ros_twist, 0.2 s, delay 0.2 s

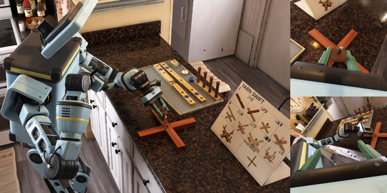R 281 -114 410, 18 90 -40, 86 -35 -38, 110. L 539 76 104, 65 -37 -67, -50 -86 -1, 43. Base. Camera 635 -1348 1209, -11 81 -58, 99 14 1

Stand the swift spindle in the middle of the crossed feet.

right_twist: {linear: {x: 0.000, y: 0.000, z: 0.000}, angular: {x: 0.00, y: 0.00, z: 0.00}}
right_gripper: {position: 0.110}
left_twist: {linear: {x: 0.036, y: -0.025, z: -0.038}, angular: {x: 0.04, y: 0.01, z: -0.03}}
left_gripper: {position: 0.033}
cmd_vel: {linear: {x: 0.000, y: 0.000}, angular: {z: 0.00}}
